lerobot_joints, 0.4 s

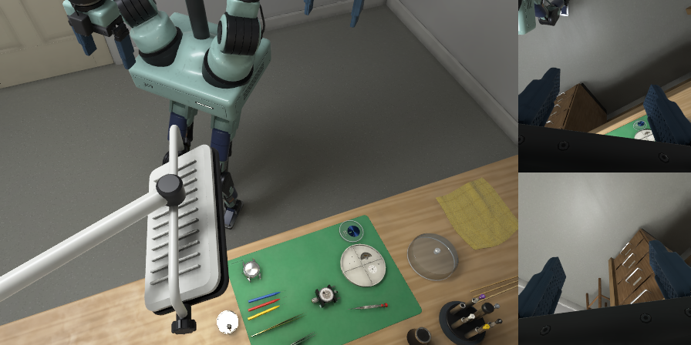R joints -46 19 2 79 -18 93 48, 293 34 270, 0 0 -100, 0 100 0, 94. L joints 32 -36 -15 95 -19 101 -53, 13 432 312, 0 0 -100, 0 100 0, 94. Torso joints 322. Camera 782 622 828, -51 -24 -82, -43 90 0
{"right_j1.pos": -46.3, "right_j2.pos": 19.0, "right_j3.pos": 2.2, "right_j4.pos": 79.3, "right_j5.pos": -18.3, "right_j6.pos": 93.0, "right_j7.pos": 48.3, "right_grip.pos": 100, "left_j1.pos": 32.3, "left_j2.pos": -36.1, "left_j3.pos": -14.8, "left_j4.pos": 95.0, "left_j5.pos": -18.5, "left_j6.pos": 100.6, "left_j7.pos": -53.4, "left_grip.pos": 100, "t1.pos": 321.9}

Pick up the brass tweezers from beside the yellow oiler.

{"right_j1.pos": -46.4, "right_j2.pos": 19.1, "right_j3.pos": 2.3, "right_j4.pos": 79.0, "right_j5.pos": -18.4, "right_j6.pos": 93.2, "right_j7.pos": 48.3, "right_grip.pos": 100, "left_j1.pos": 31.1, "left_j2.pos": -34.4, "left_j3.pos": -14.7, "left_j4.pos": 95.6, "left_j5.pos": -16.9, "left_j6.pos": 97.0, "left_j7.pos": -52.4, "left_grip.pos": 57, "t1.pos": 321.9}
